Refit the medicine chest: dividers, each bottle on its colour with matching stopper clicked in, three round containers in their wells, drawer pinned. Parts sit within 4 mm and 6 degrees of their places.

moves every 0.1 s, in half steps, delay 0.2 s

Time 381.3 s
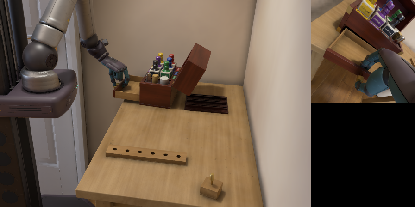C527 R465656606510599497596490473026t514523625i523563625m507564625r490543556l478542551e433529572

R493498500
R488498500502500499500t504528491i499492497
R485498502502494499500
R486496504503490498500
R488496503505490497500
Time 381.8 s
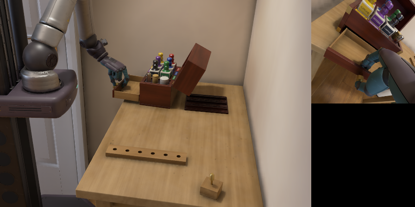C527 R464656606511599498596489473025t515524624i523565625m507565625r490543556l478542551e432529573

R494498502505492497500t502526492i499489496m499486494
R502498499503494498500
R508498497
R511498495
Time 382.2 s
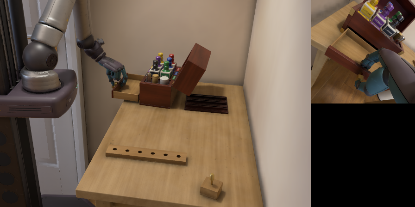C527 R463656607512599501597488478025t516525624i524565625m508565625r490543556l478542551e431528572

R512498492
R511498491
R510498489
R511498488500502500500
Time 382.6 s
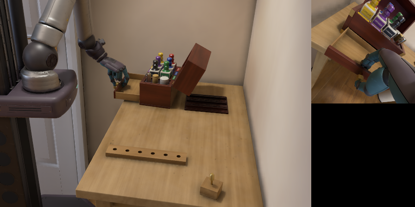C527 R465656606512599501597488479025t516524624i524565625m508565625r490543556l478542551e432528572

R499498498500500500500
hold
hold
hold
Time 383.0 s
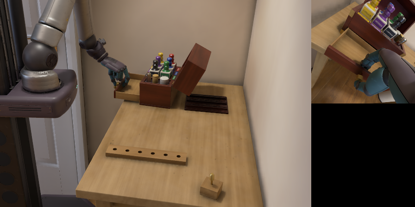C527 R465655606512599501597489479025t516524625i524565625m508564625r490543556l478542551e432528571

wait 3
R496498498
R492498498
R487498499499498498500
R487498501496494498500
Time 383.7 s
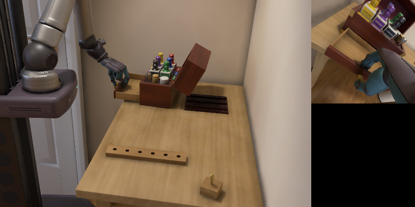C527 R465656606512599501597489479025t516524625i524565625m508564625r490543556l478542551e432528571

R488498500494492499500
R493500500494492499500
R496500498496494500500
R503500498i498490498m498487494
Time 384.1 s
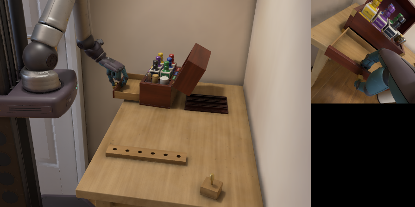C527 R463656607512599499598488482025t516524625i524565625m508564625r490543556l478542551e431528572

R510498496
R513498494
R512498492
R509498492
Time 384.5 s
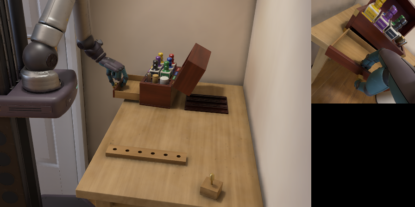C527 R464656606512599498598488484025t516524624i523565626m506564625r490543556l478542551e431528572

R508498490
R509498492
R512498492501502497500
R515498493501504497500t499527492
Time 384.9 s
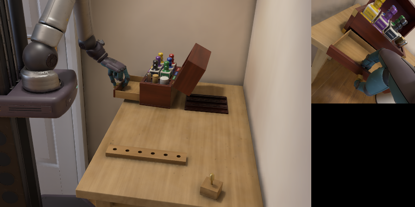C527 R465656606512599498598488485025t517524625i523565626m506564625r490543556l478542551e432528571

R500498496500500500500
Rt499528492i500493498m500490496
hold
hold
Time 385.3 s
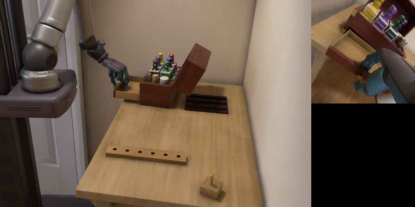C527 R465656605512599498598488484025t517522625i523563625m506562624r490543556l478542551e432528571

hold
Rt498528491i499491497
R497498495501502497500
R492498495
R489498498501498497500
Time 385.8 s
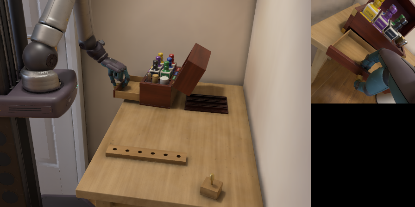C527 R465656605512599498598488484025t517523625i523564625m507563625r490543556l478542551e432528571

R487498501502494499500
R488498503504490500500
R490498504507488500500
R495498503507490500500
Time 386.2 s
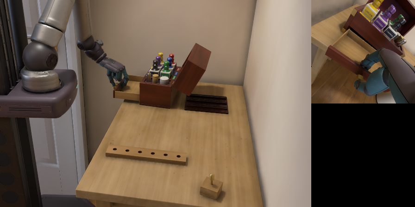C527 R463656605513599500598488486025t516524625i523565626m507564625r490543556l478542551e431527571

R503498501
R508498497m499487494
R511498495
R511498495
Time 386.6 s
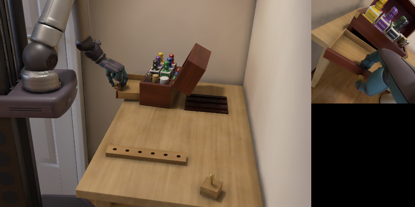C527 R464656606512599503599488490025t513524624i523565626m507565625r490543556l478542551e430527570

R510498494
R509498492
R508498490t503526492m498485494
R509498492500502500500
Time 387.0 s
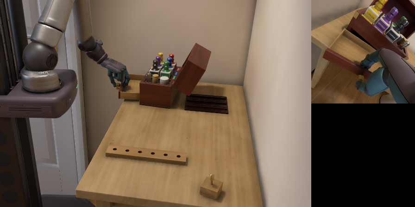C527 R465656605512599503599488490025t513524624i524565626m508565625r490543556l478542551e431527570

R510498494
R512498497500504500500
R513498499
R513498499502504499500
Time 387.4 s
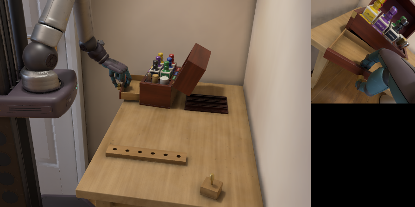C527 R467656604512599503599488489025t514524624i523565626m507565625r490543556l478542551e432526569

R513498499501504497500t504526492
R512498500501504497500
hold
R504498500500502500500
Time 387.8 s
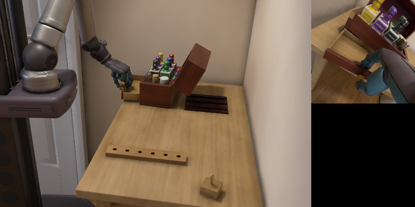C527 R470656604513599503598488487025t513524624i523564625m507565625r490543556l478542551e432527570

hold
Rt507526492m499485493
hold
hold
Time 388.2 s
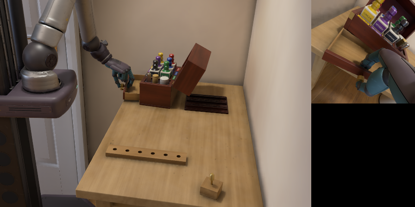C527 R470656605512599503598488486025t513524624i523564625m507565625r490543556l478542551e433527570

R496498500
R491498501500504500500
R485498502
R483498504500504500500
R482498502502504499500t507527492
R482498502502504499500
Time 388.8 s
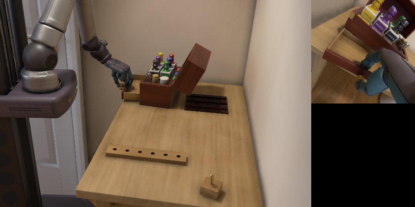C527 R469656605512599502598488485025t514524624i524564625m507565625r490543556l478542551e432527570

R487498501
hold
R497498499500502500500
hold
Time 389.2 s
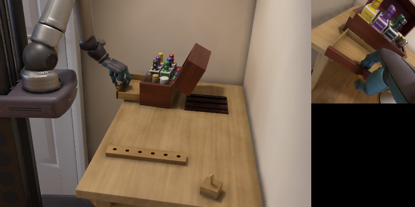C527 R466656606513599503598488483025t517524625i524565625m507564625r490543556l478542551e431527571

Rt503526492i498489497
hold
R499498498499500498500
R496500500496500500500
R494502502494500499500
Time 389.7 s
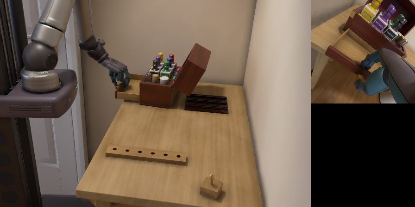C527 R466656606513599502598488483025t517524625i523565626m507564625r490543556l478542551e431527571

Rt502527492m499486494
R497500499497502499500
hold
hold
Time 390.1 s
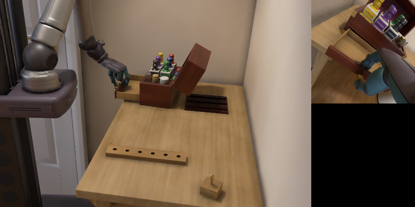C527 R465656606513599500598487483025t516524625i523565626m506565625r490543556l478542551e431528572

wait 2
R503496498
R508496497t501526492
R510496496
R510498496
